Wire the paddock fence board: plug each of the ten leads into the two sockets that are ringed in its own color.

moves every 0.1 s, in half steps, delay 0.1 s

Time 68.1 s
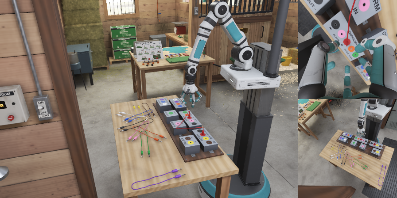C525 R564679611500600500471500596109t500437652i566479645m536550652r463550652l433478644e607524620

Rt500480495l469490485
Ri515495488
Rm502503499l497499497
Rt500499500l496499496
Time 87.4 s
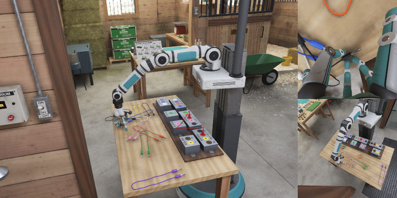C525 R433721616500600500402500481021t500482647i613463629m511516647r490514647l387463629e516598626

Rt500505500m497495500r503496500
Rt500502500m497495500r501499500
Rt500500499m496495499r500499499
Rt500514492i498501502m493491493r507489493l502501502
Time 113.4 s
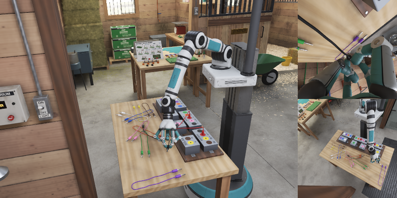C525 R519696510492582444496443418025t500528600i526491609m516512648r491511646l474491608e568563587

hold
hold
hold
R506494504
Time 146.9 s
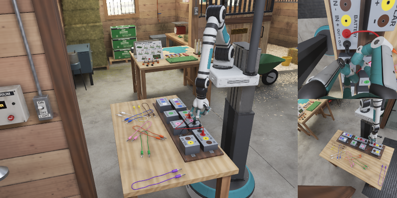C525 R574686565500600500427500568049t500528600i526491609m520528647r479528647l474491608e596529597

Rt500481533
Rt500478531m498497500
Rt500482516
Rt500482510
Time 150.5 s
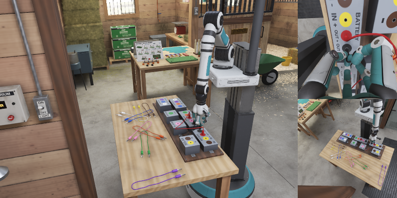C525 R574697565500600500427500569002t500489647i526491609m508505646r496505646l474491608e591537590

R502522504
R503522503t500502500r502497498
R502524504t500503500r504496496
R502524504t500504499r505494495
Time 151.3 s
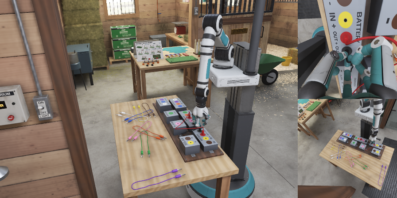C525 R574701565500600500427500569001t500489647i526491609m506505645r496506645l474491608e589540588

R500496504t500507496m485494491r508489494
R501494506m491496495r508489493
R502494506t500509495m496498498r505495496
Rt500510494m498498499r505496496
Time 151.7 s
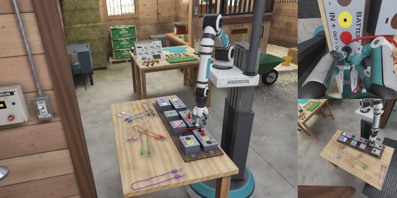C525 R574700565500600500427500569001t500489647i526491609m504505645r495505646l474491608e589539588

Rt500511493m498499499r504498497
Rt500511493m498498499
Rt500500496m505507501r495508501
Rt500490497
Rt500490497m505508501r495507501
Rt500489497m505507500r495507500
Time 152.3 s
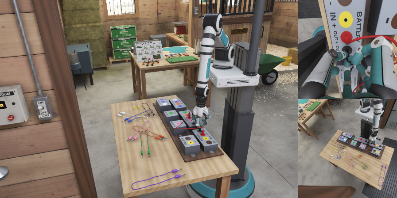C525 R574700566500600500427500569012t500485644i526491609m508510646r492512647l474491608e590539589

Rt500484502m505507500r495507500
Rt500489503m505507500r495507500
Rt500493504m506509501r494508500
Rt500499502m506508501r495507500
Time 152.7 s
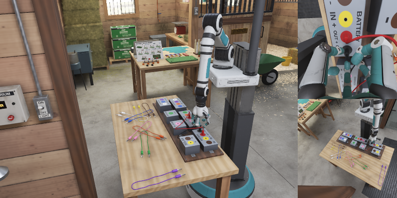C525 R574700566500600500427500569032t500470645i526491609m512517645r487518647l474491608e590539589

hold
hold
R501458502
R501418502
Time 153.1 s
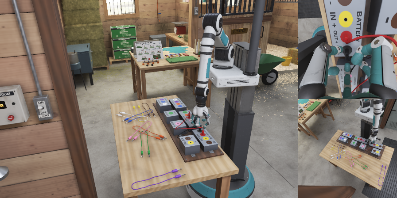C525 R574700566500600500427500569045t500469647i526491609m517524646r482524647l474491608e590539589

R502404504
R503412503
R503446501
R501482502
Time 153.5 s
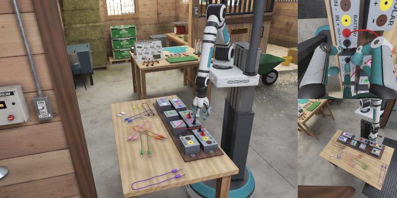C525 R574680565500600500427500569045t500469647i526491609m518525646r482525647l474491608e599525602

hold
hold
hold
hold
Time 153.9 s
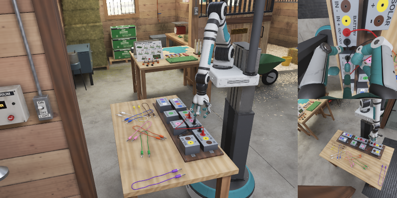C525 R574679566500600500427500569045t500469647i526491609m518525646r482525647l474491608e599525602

Rt500497501i502499505m502503501r498502501l498499505
Rt500483505i516495524m510514505r490514505l484495524
Rt500465505i547485536m522530505r478530505l451484535
Rt500449500i577475519m528538501r470541500l427477522
Rt500460496i566479504m526536495r474536495l430477499
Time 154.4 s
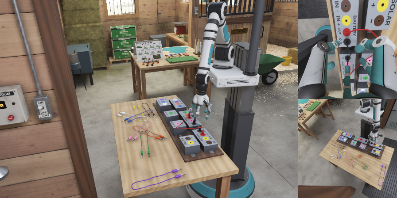C525 R574680566500600500427500569092t500445652i551483640m531543652r469543652l447483640e599525602

Rt500473494i541487489m517523494l456486486
Rt500488496i516495490l481494488
Ri510497492l492498494
hold
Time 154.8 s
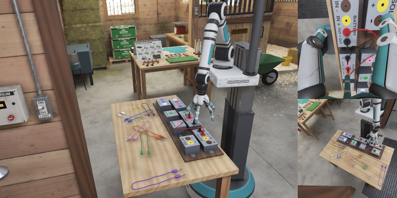C525 R574680566500600500427500569158t500410647i607465634m552572647r448572647l390464631e599525602

Rt500501500
R501490502
R501478502
R501478502
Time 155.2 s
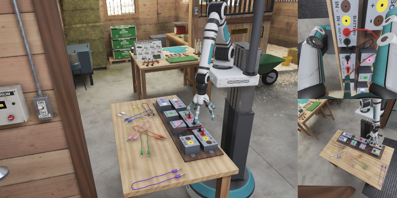C525 R574677565500600500427500569158t500410646i613463629m553572646r447572646l387464629e600524603

hold
hold
R501498502
hold
B503501500
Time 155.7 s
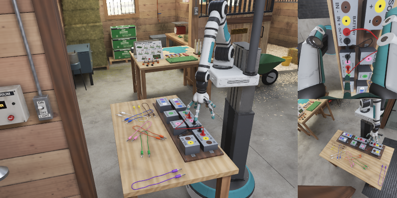C525 R574676565500600500427500569158t500410646i613463629m553572646r447572646l387464629e601523604

B512503500
B525506500
B535508500
B541509500
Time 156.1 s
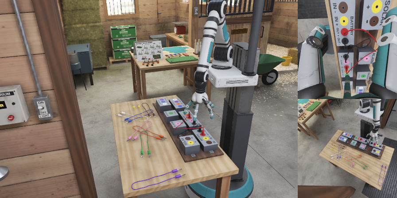C525 R570676564499600500427500569158t500410646i613463629m553572646r447572646l387464629e595523603

B540509500
R503498503 B534508500
B524506500
B511503500
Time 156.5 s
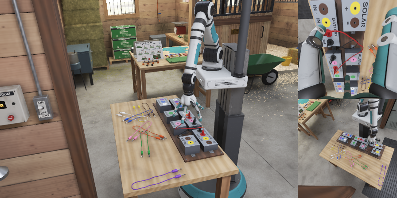C525 R551676560500600500427500569158t500410646i613463629m553572646r447572646l387464629e579523598

hold
hold
hold
hold
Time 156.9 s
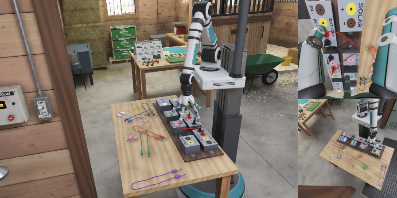C525 R550676559500600500427500569158t500410646i613463629m553572646r447572646l387464629e576523598

hold
hold
hold
hold
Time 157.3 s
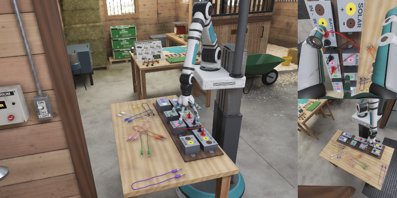C525 R549676559500600500427500569158t500410646i613463629m553572646r447572646l387464629e576523597

R466476506500498500500t500504500m498497500r502497500
R429458511t500507500m496495500r504495500
R407466516500498500500t500510500m494492500r506492500
R398484516500496500500t500510500m494492500r506492500
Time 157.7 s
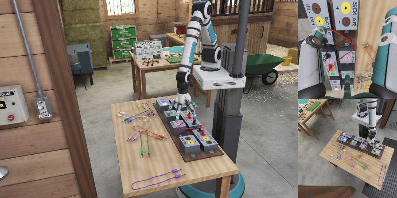C525 R542672560500600500427500568156t500414647i613463629m551569647r449570647l387464629e574522601

R395496515500496500500t500509500m494491500r506491500
R397504514501496502500t500507500m494491500r506491500
R398510516501496502500t500505500m493491500r507491500
R398512516501496502500t500505500m493491500r507491500
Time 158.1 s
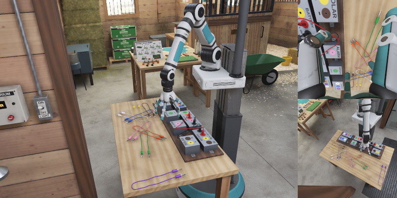C525 R519670563501600500425500566131t500426647i613463629m543559647r457559647l387464629e564526603

R398516516t500506500m493491500r507491500
R400520515499496503500t500507500m493490500r507490500
R402526514t500508500m493490500r507490500
R403528514501496502500t500509500m493490500r507490500
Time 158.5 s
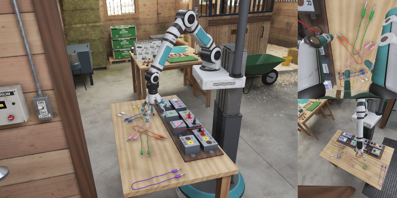C525 R496674566500600500423500564109t500433647i613463629m535548647r465549647l387464629e551534602

R404534515t500509500m493491500r507490500
R406538515498498501500t500509500m493491500r507490500
R411546515498496501500t500508500m493490500r507490500
R414554513499496503500t500509500m493490500r507490500
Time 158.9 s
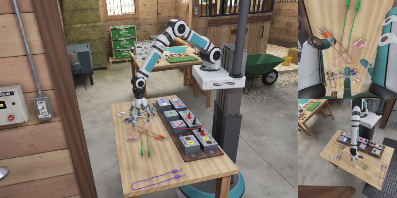C525 R474682568501600500421501562083t500443647i613463629m527538647r473537647l387464629e538548602

R425566513499496503500t500510500m493490500r507490500
R437572510t500511500m493490500r507490500
R459572507501498502500t500512500m493490500r507490500
R478562505501498502500t500512500m497495500r504495500
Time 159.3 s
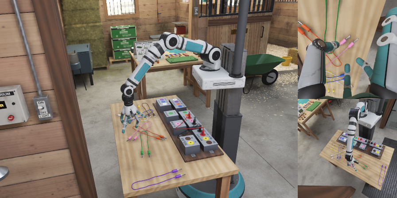C525 R457697571501600500420501560057t500455647i613463629m519526647r481526647l387464629e527567603

R493536503499498503500t500511500m496495500r504495500
R501510502t500511500
Rt500511500
Rt500508496i499500501m495493496r505493496l501500501
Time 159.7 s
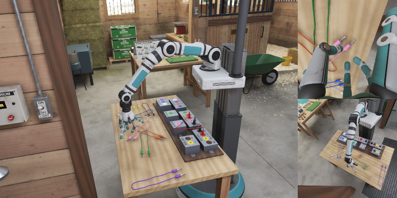C525 R453706571500600500419500559037t500469647i613463629m514520647r486519647l387464629e524576602

Rt500501500i499500500m500499500r500500499l501500500
Rt500501500
Rt500507498i499500501m497496498r503496498l501500501
Rt500517491i498501501m491488492r508488493l502500501
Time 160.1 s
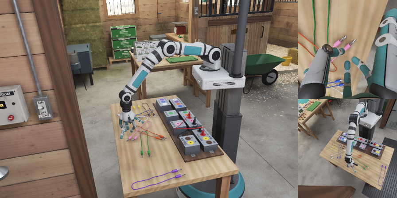C525 R454706571500600500419500559029t500476646i610464632m513517647r487517646l390464632e524576602

Rt500500501i504499497m501502500r499501501l496499497
hold
hold
hold
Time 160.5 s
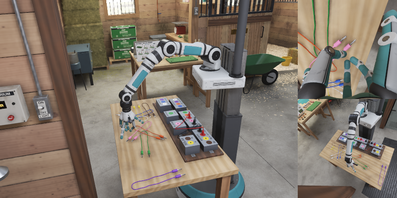C525 R454706571500600500419500559021t500481645i611464631m511514644r489514645l389464631e524576602

Rr499502501
hold
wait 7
R501530502
R501560502
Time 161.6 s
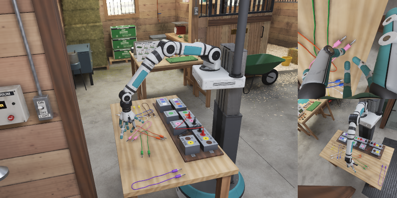C525 R453706571500600500419500559029t500477647i613463629m514518646r487518647l387464629e524578602

R503564501
R501546502
R503532503
R501518502
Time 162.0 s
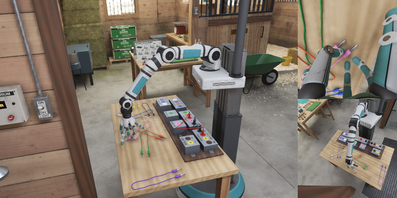C525 R453719571500600500419500559029t500477647i613463629m514518646r487518647l387464629e522587601

R503508501
hold
hold
hold
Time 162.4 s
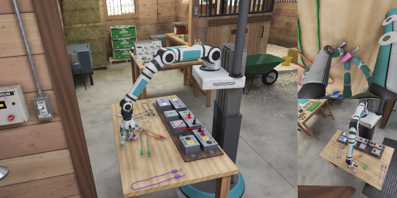C525 R454721571500600500419500559030t500477647i613463629m514518646r487518647l387464629e522589601

Rt500502500m499499500r501498500
Rt500505500m498497500r503496500
Rt500505500
Rt500505500m497497500r503496500
